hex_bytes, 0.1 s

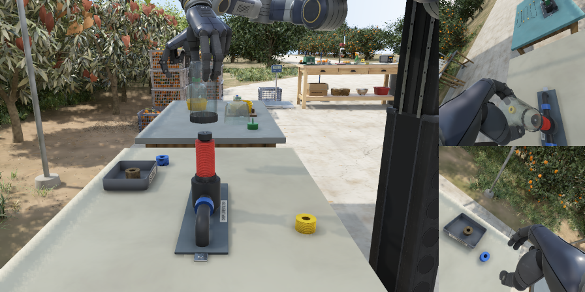R -122 72 1073, 1 100 0, -100 1 3, 50, tips 15 14 124, 24 79 125, 6 80 125, -10 40 66, -21 40 59. L -33 50 729, 0 100 0, -43 0 90, 50, tips 15 -13 124, 24 -77 125, 6 -77 125, -10 -43 56, -22 -41 51. Base. Camera 369, 0 27 96, 100 1 0

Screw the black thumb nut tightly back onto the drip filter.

8008008008008008007BA8008008008008008008008008008008008008008008007FE80287E800800800A3B800800800800800800800800800800800800800800800800800800
